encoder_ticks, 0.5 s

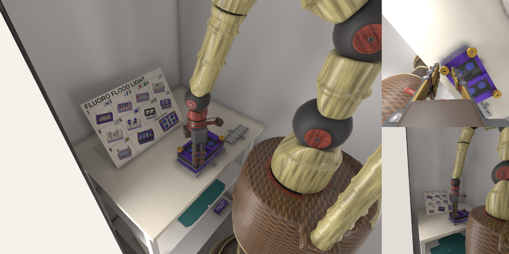R joints 8 -1 48 117 -1 16 -44, 373 -45 99, 0 0 -100, 60 -80 0, 33. Torso joints 344. Base. Camera 166 514 775, 29 -70 -66, -93 -38 0
2133,2034,2592,3381,2040,2233,1547,33,344,0,0,2048

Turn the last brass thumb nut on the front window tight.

2137,2037,2587,3383,2059,2232,743,33,345,0,0,2048
